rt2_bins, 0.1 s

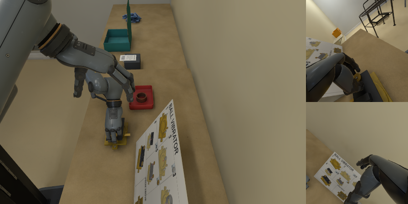R 483 -148 473, 0 0 -100, 100 0 0, 96, tips 17 -13 122, 29 106 123, 6 107 125, -18 107 121. L 447 52 60, 0 1 -100, 6 100 1, 29, tips 18 -23 123, 25 -68 124, 6 -68 123, -13 -42 57. Base. Camera 551 -532 778, 9 73 -68, 99 -13 -1

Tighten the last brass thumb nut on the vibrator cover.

0 128 128 128 128 128 128 0 128 128 128 128 128 128 128 128 128 128 128 128 129 128 129 127 128 167 178 128 128 128 128 128 128 128 128 128 128 128 128 128 128 128
